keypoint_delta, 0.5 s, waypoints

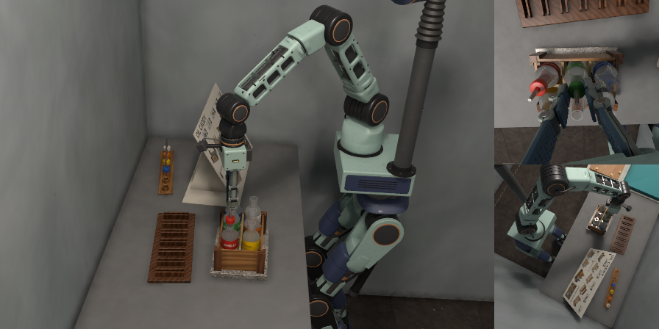R -9 914 1337, 1 100 0, -19 0 98, 24. Base. Camera 1110, 2 51 86, 100 -4 0

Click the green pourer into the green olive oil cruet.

R499509500497501523506501476 B500500500
